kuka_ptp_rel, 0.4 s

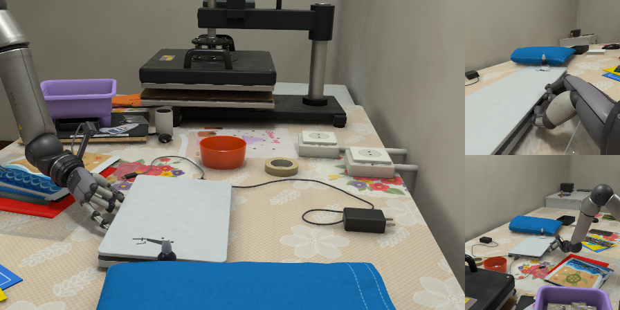R joints 142 28 -42 117 27 50 64, 365 -591 25, 70 -48 -52, -50 -86 11, 0, tips 11 22 91, 17 32 57, 5 37 62, -13 113 91. Torso joints 577. Camera 5 -1340 430, 59 72 -35, 78 -63 2

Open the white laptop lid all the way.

PTP_REL {A1 0.36, A2 -0.36, A3 -0.16, A4 0.31, A5 0.10, A6 -0.14, A7 -0.08}
GRIP(0.5)
SET_ring({ring_x -0.7, ring_y -2.9, ring_z 0.7})
